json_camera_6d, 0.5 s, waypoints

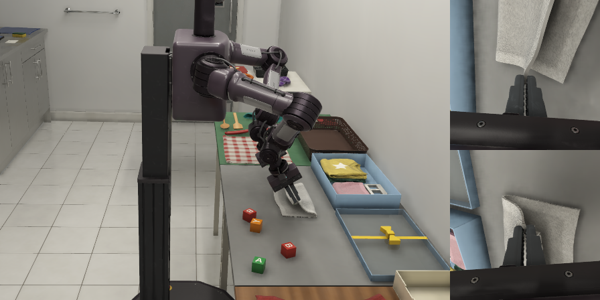R 255 173 1883, 47 79 39, -87 49 7, 3. L 225 92 2083, 48 79 38, -87 50 7, 2. Base. Camera 1705, 4 -93 -37
{"right": {"position": [0.255, 0.173, 1.883], "rotation": [0.137, 0.372, -0.918, -0.869, 0.489, 0.068], "gripper": 0.003}, "left": {"position": [0.225, 0.092, 2.083], "rotation": [0.136, 0.365, -0.921, -0.866, 0.495, 0.069], "gripper": 0.002}, "base": [0.000, 0.000, 0.000]}

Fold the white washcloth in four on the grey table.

{"right": {"position": [0.241, 0.203, 1.893], "rotation": [0.137, 0.374, -0.917, -0.819, 0.564, 0.108], "gripper": 0.006}, "left": {"position": [0.211, 0.122, 2.093], "rotation": [0.136, 0.364, -0.921, -0.816, 0.568, 0.104], "gripper": 0.004}, "base": [0.000, 0.000, 0.000]}
